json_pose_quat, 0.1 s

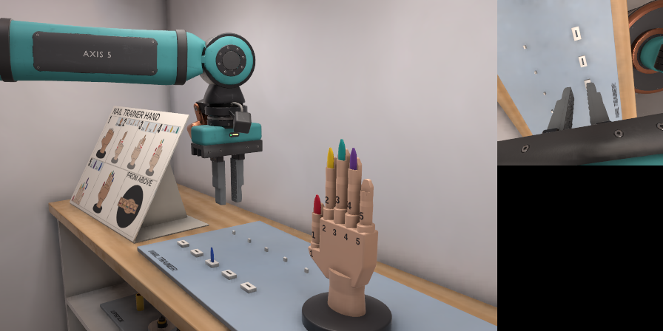R 479 117 152, 0 -1 -100, -84 -54 0, 20. Camera 525 -694 363, -1 98 -19, 100 1 -2
{"arm": {"position": [0.479, 0.117, 0.152], "rotation": [0.003, 0.877, -0.480, 0.002], "gripper": 0.020}}

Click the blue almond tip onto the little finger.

{"arm": {"position": [0.452, 0.146, 0.105], "rotation": [0.000, 0.878, -0.479, 0.000]}}
